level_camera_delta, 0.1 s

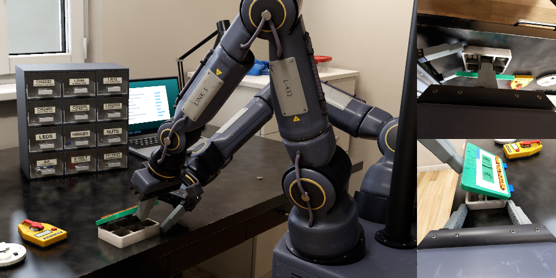R -114 501 1177, -57 50 -65, -75 0 66, 81. L -125 449 1097, -35 88 31, -66 0 -75, 0. Camera 516, 1 25 97, 100 -4 0

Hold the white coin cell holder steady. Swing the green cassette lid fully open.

R500500500500500500495 L485477514500500500501
